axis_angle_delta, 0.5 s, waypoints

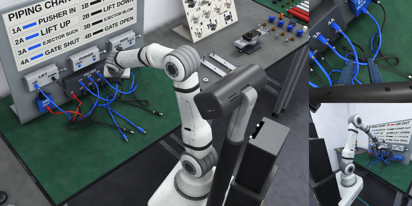R 575 -173 152, 27 -41 -87, -84 -55 0, 28. Base. Camera -219 809 1222, 37 -62 -69, -83 -55 4

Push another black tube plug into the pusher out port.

position: -5.9 4.4 -2.0; rotation: 0.00 -0.01 -1.00 40.5; gripper: 2.9
base: 0.0 0.0 0.0
